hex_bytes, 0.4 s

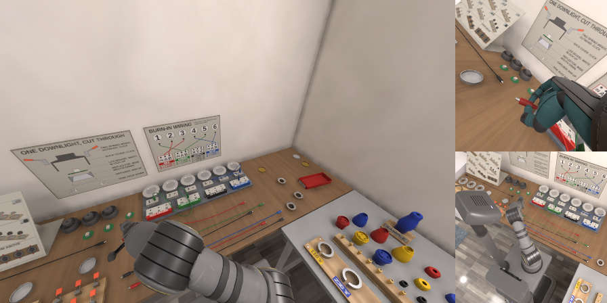R -415 652 316, -28 96 1, -66 -20 73, 1, tips 15 29 90, 15 47 91, 6 37 53. Base. Camera 757, 0 57 82, 100 0 0

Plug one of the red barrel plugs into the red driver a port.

6809066BD73B56C59DFFF80E8087F780B7F67EE80080C7EF800800800
